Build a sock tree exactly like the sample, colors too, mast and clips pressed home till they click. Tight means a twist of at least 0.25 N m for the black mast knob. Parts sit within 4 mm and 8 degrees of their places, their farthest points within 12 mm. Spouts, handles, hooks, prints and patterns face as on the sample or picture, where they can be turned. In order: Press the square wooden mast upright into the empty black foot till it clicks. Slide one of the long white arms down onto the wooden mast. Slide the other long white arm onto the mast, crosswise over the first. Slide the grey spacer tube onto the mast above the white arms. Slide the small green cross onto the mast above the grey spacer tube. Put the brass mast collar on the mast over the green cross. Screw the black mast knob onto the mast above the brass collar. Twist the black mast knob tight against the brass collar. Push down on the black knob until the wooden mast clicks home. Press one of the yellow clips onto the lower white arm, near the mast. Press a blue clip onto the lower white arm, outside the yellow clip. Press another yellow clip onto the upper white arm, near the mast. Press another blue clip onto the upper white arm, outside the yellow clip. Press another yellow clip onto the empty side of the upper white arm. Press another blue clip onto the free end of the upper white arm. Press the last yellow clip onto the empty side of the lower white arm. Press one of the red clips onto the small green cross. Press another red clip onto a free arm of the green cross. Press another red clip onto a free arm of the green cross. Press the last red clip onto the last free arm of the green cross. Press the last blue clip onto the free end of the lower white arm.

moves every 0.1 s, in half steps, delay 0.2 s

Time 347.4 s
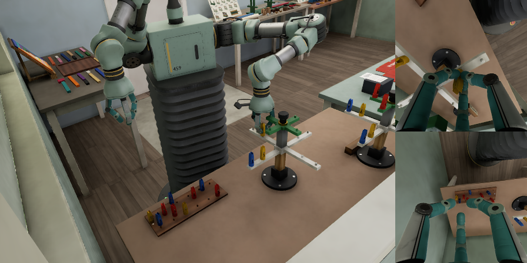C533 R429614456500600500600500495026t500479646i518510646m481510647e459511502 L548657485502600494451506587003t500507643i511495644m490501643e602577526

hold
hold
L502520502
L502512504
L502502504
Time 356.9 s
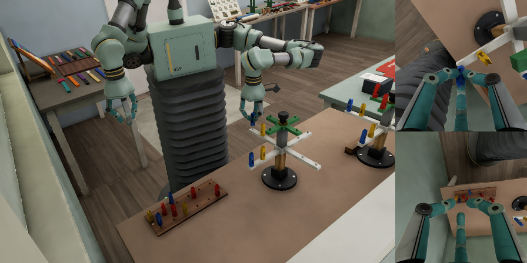C533 R430614456500600500600500495026t500479646i518510646m481510647e459511502 L543650497500600500554500416008t500512645i511494646m490494646e603602530

hold
L498498502500500500500
hold
hold
hold
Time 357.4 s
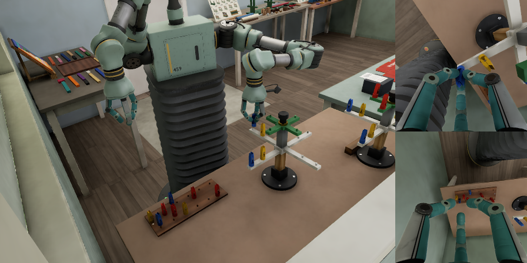C533 R429614456500600500600500495026t500479646i518510646m481510647e459511502 L543651497500600500554500416008t500511645i511494646m490494646e603603531

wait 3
L496496500
L494496501
hold
L496498500t500488493i478510486
hold
hold
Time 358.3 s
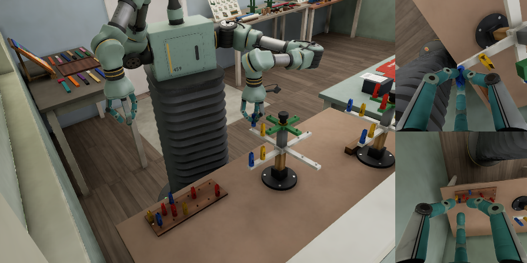C533 R429614456500600500600500495026t500479646i518510646m481510647e459511502 L542651496500600500554500416008t500511645i511494646m490494646e603603530

L493498495502498500500
L491498491504496500500
L491498491
hold
hold
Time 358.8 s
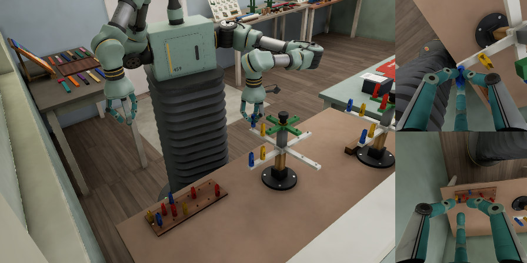C533 R429614456500600500600500495026t500479646i518510646m481510647e459511502 L542651496500600501555501416008t500511645i511494646m490494646e602603529

hold
hold
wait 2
L498500500
L500502500502500502500
L500504502i478509485m521507486
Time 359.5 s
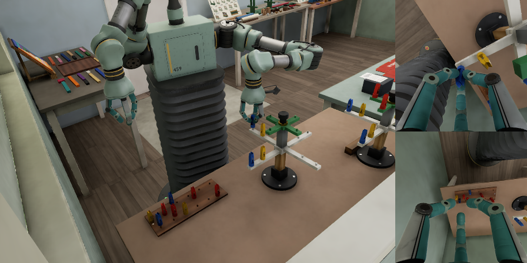C533 R429614456500600500600500495026t500479646i518510646m481510647e459511502 L541651495500600502556502417008t500511645i511494646m490494646e601603528

L500504502
L498504502
L498506500
L498506502
L498506502
